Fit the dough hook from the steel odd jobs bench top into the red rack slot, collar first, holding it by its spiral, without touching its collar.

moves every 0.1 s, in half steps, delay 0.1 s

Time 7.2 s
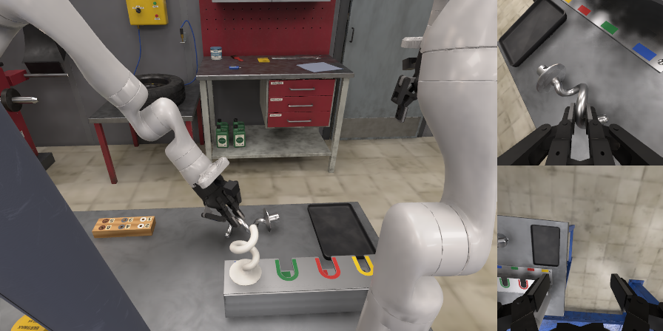C531 R600567413500600500599500514085e559468348 L493629398553584490444527422014e416499372

L502454499481488510500e541474461
L505446495476484513500e541476461
L515450489476482513500
L520456484474482512500
L521456482472482514500
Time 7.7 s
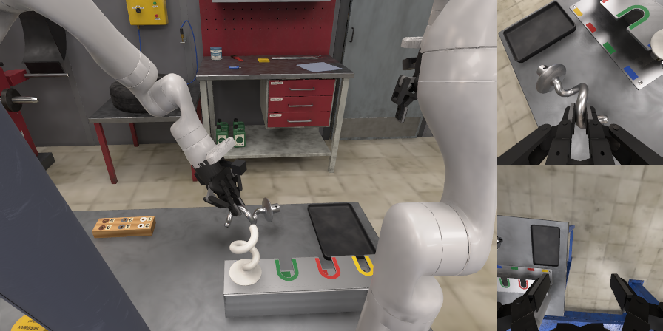C531 R600567413500600500599500514085e559468348 L495617396547586481454505411014e426494363

L521456482472482514500
L524458479474482514500
L524460479474480514500
L523460481472480512500
L523462483472482512500
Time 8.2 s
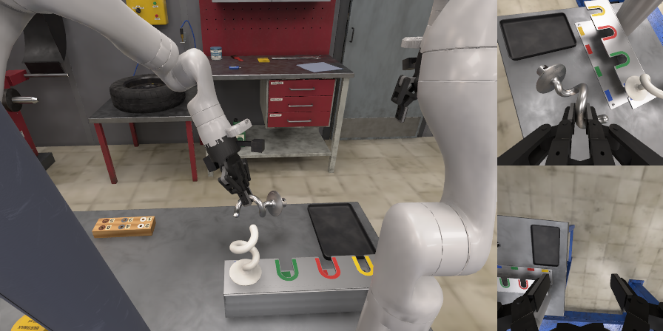C531 R600567413500600500599500514085e559468348 L501605391540586467473476407014e434496361

L523464481472482514500
L526466478472482514500
L524470479472482512500
L523474481472482512500
L526476480472480512500
